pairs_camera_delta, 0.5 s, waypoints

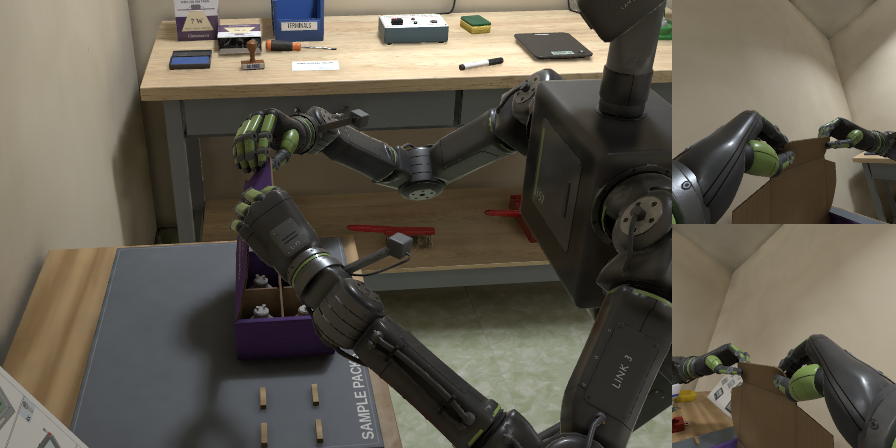R -106 -87 1176, -18 74 -65, -45 -65 -61, 0, tips 19 42 123, 21 56 126, 4 51 124, -12 50 121, -28 50 109. L -94 -19 1063, -35 -15 92, 50 81 32, 0, tips 18 -42 123, 20 -56 126, 4 -50 124, -12 -48 121, -27 -50 109. Base. Camera 754, 0 -87 -50

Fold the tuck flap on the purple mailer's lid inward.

R: position x=+6 y=+19 z=+12 rotation rx=+2.1 ry=-11.0 rz=+19.5 thumb thumb_x=-6 thumb_y=+16 thumb_z=-7 index index_x=-1 index_y=-16 index_z=-6 middle middle_x=+0 middle_y=-1 middle_z=-1 ring ring_x=+0 ring_y=+0 ring_z=+0 little little_x=+0 little_y=+0 little_z=+0 | L: position x=+6 y=+19 z=+14 rotation rx=-6.5 ry=-10.6 rz=+18.8 thumb thumb_x=-4 thumb_y=-16 thumb_z=-7 index index_x=+0 index_y=+17 index_z=-7 middle middle_x=+0 middle_y=+4 middle_z=-2 ring ring_x=+1 ring_y=+2 ring_z=-1 little little_x=-1 little_y=-1 little_z=+0 | base forward=+0 left=+0 turn_left=+0.0
